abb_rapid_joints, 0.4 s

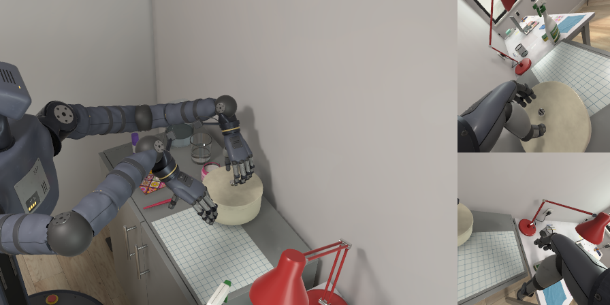R joints 110 7 -93 90 -107 85 -96, 546 74 1063, 0 0 -100, 100 0 0, 96, tips 15 -12 123, 21 106 124, 4 106 125, -13 107 122, -28 104 102. L joints 48 53 -22 79 83 -86 -41, 580 384 934, 0 -1 -100, -64 77 -1, 57, tips 15 -10 124, 21 -83 125, 4 -81 125, -12 -77 122, -29 -80 110. Torso joints 640. Camera 897 -962 2169, -19 75 -64, 96 27 3
T_ROB_R: MoveAbsJ [109.9,7.0,-92.5,89.7,-107.0,85.4,-96.3], vmax, fine, tool0;
T_ROB_R: g_MoveTo 96.0;
T_ROB_R: Set_thumb [14.9,-12.0,123.1];
T_ROB_R: Set_index [21.1,105.6,124.2];
T_ROB_R: Set_middle [3.9,106.3,125.3];
T_ROB_R: Set_ring [-12.6,106.7,121.6];
T_ROB_R: Set_little [-28.2,104.3,102.2];
T_ROB_L: MoveAbsJ [47.6,52.6,-21.9,79.5,83.2,-85.9,-40.6], vmax, fine, tool0;
T_ROB_L: g_MoveTo 56.9;
T_ROB_L: Set_thumb [14.9,-10.0,123.7];
T_ROB_L: Set_index [21.1,-83.0,124.9];
T_ROB_L: Set_middle [3.6,-80.8,125.1];
T_ROB_L: Set_ring [-12.5,-76.9,121.8];
T_ROB_L: Set_little [-29.1,-80.5,110.0];
Set_torso [639.5];

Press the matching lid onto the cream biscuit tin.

T_ROB_L: MoveAbsJ [54.1,55.5,-20.3,79.8,86.0,-93.6,-38.5], vmax, fine, tool0;
T_ROB_L: g_MoveTo 57.9;
T_ROB_L: Set_thumb [15.2,-9.7,123.7];
T_ROB_L: Set_index [21.5,-83.3,124.9];
T_ROB_L: Set_middle [3.7,-82.5,125.0];
T_ROB_L: Set_ring [-12.5,-83.7,122.0];
T_ROB_L: Set_little [-27.6,-85.1,108.9];
